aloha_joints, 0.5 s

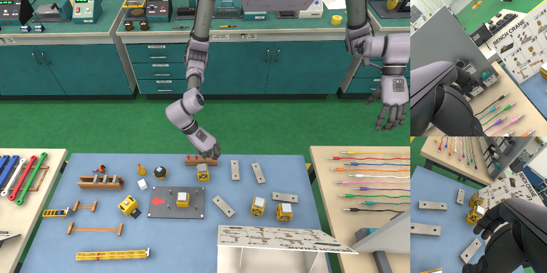R joints 1 13 100 45 -81 -59, 432 -250 965, 0 0 -100, 47 88 0, 49, tips 15 15 124, 23 78 125, 5 79 125, -11 40 66, -27 37 59. L joints -11 28 138 19 -87 20, 396 329 1149, 0 0 -100, -100 0 0, 96, tips 15 12 123, 26 -105 124, 5 -106 125, -16 -106 122, -40 -102 103. Torso joints 674. Base. Camera 1007 -205 1802, -62 -5 -79, -4 100 -4
[-0.186, 0.488, 2.405, 0.326, -1.512, 0.354, 1.00, 0.015, 0.012, 0.123, 0.026, -0.105, 0.124, 0.005, -0.106, 0.125, -0.016, -0.106, 0.122, -0.040, -0.102, 0.103, 0.024, 0.228, 1.744, 0.784, -1.422, -1.032, 0.51, 0.015, 0.015, 0.124, 0.023, 0.078, 0.125, 0.005, 0.079, 0.125, -0.011, 0.040, 0.066, -0.027, 0.037, 0.059, 0.674, 0.000, 0.000, 0.000]

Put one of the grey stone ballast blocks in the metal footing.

[-0.187, 0.483, 2.406, 0.323, -1.514, 0.351, 1.00, 0.015, 0.012, 0.123, 0.026, -0.105, 0.124, 0.005, -0.106, 0.125, -0.016, -0.106, 0.122, -0.040, -0.102, 0.103, 0.021, 0.232, 1.746, 0.786, -1.420, -1.030, 0.51, 0.015, 0.015, 0.124, 0.023, 0.078, 0.126, 0.005, 0.079, 0.125, -0.011, 0.040, 0.066, -0.027, 0.037, 0.060, 0.674, -0.014, -0.017, 0.083]
